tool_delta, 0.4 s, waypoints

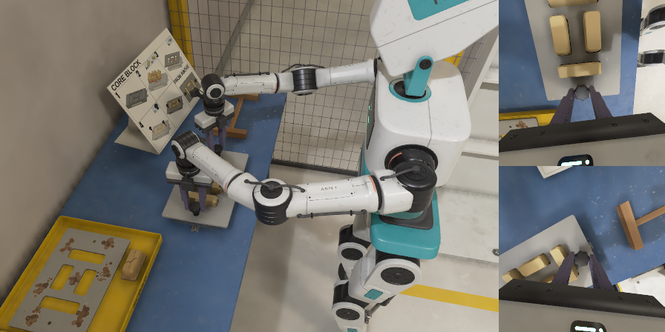R -111 1036 1067, -1 100 1, 74 0 67, 37. L -163 1037 812, 0 100 0, 99 0 -15, 37. Base. Camera 1942, 0 73 69, 100 0 0

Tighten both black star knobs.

R496500500499498587490 L498499500500500589490 B500500500
